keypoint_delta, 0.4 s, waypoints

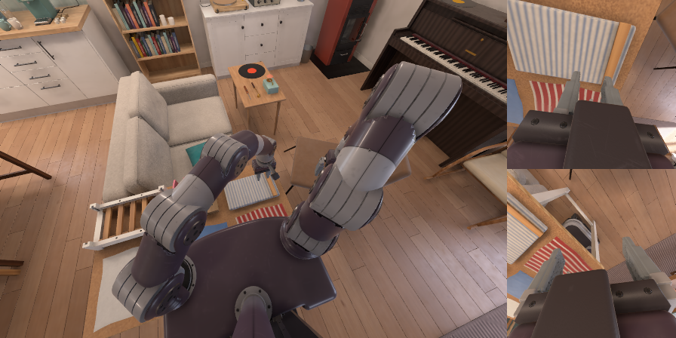R 308 608 348, -1 100 -1, 98 0 -19, 94. L 43 726 404, -1 100 -2, 95 2 30, 36. Base. Camera 859, 0 85 52, 100 0 0

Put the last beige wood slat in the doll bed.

R500500500500500500500500500 L547542513503500500503502500 B500500500
